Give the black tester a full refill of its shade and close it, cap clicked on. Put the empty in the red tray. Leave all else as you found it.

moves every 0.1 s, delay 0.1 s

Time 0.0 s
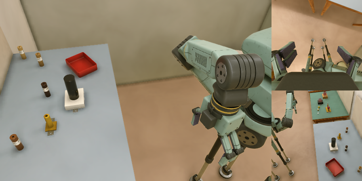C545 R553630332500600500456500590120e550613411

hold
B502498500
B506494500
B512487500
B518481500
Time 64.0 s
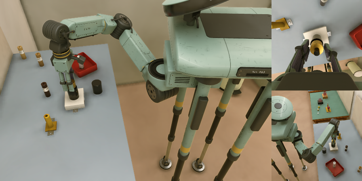C545 R433662425500600500487500599048e484633492

R500500500500458500500
R500500500500471500478
R500500500500484500500
Re499500499
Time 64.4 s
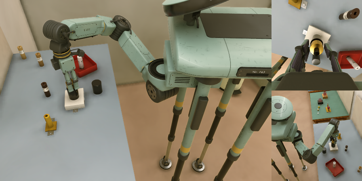C545 R433662425500600499437500577045e482636492

R500500500501499500500
hold
R500500500500500500500
hold
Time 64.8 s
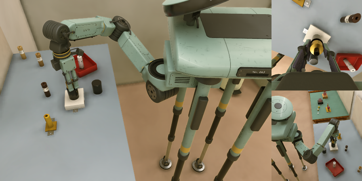C545 R433662425500600500435500576037e482636492

hold
hold
R500500500500509500500
R500500500500521500500
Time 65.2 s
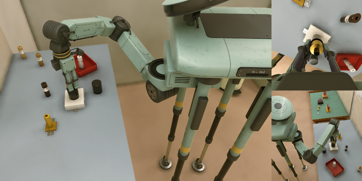C545 R433662425500600500435500576036e483635492

R500500500500536500500
R500500500500549500500e517475499
R500500500500556500500
R500500500500557500500e514480497
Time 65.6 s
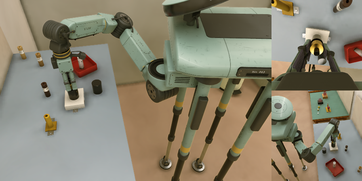C545 R433662425500600500488500599036e489626492

R499500500500556500500e506492499
R499500500500557500500e502498500
R499500500500558500500e499503501
R499500500500558500500e501500500
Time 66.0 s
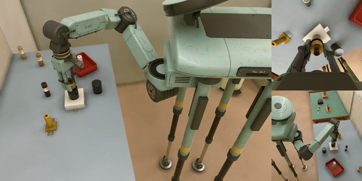C545 R434662425500600500565500576036e490624491

R499500500500557500500e502498500
R499500500500557500500e500501501
R499500500500558500500e498504502
R499500500500557500500e501499500
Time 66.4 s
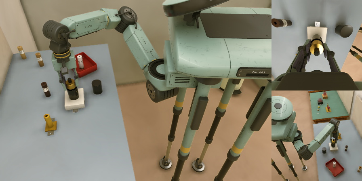C545 R434662425500600500600500504036e490624491

R499500500500557500500e501499500
R499500500500556500500e499502501
R499500500500557500500e499501501
R499500500500558500500e500500500
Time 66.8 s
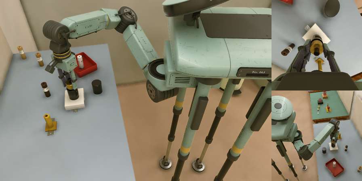C545 R434662425500600500578500437036e490624491

R499500500500558500500e499503501
R499500500500557500500e501499500
R499500500500557500500e502498500
R499500500500556500500e499501500
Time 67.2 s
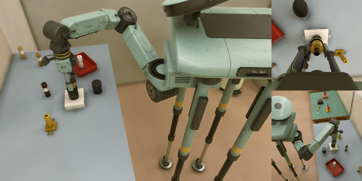C545 R434662425500600500494500400036e491624491

R499500500500557500500e498504501
R499500500500557500500e499502501
R499500501500558500500e500500500
R499500501500556500500e500499500
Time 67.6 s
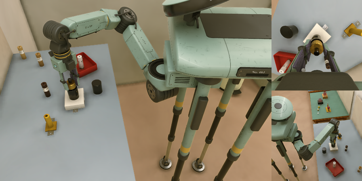C545 R434662425500600500423500437036e490624491

R499500501500557500500e503495499
R499500500500555500500e504493498
R499500500500543500500e502498499
R499500500500529500512
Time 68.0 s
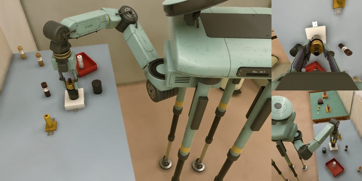C545 R433662425500600500401500510036e491623491

R499500501500515500500
R500500501500505500500
hold
R500500499500498500500
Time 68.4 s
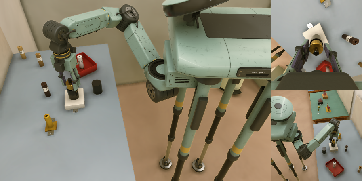C545 R433662425500600500405500530048e492621491

R500500499500491500500
R500500500500481500500
R500500501500465500500e487520505
R500500500500453500500
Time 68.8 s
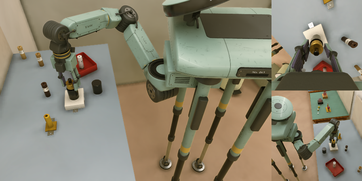C545 R433662425500600500401500510048e489626492

R500501500500447500500
R500500500501445500500e491513501
R500500500501445500500e495506500
R500500500500445500500e498502500
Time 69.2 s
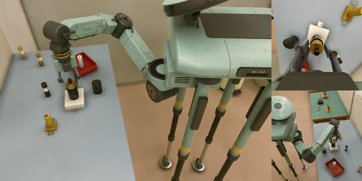C545 R433663425500600500416500446048e485632492

R500500500500445500500e500501501
R500500500500445500500e499502500
R500500500500445500500e500500500
R500500500500445500500e503497500
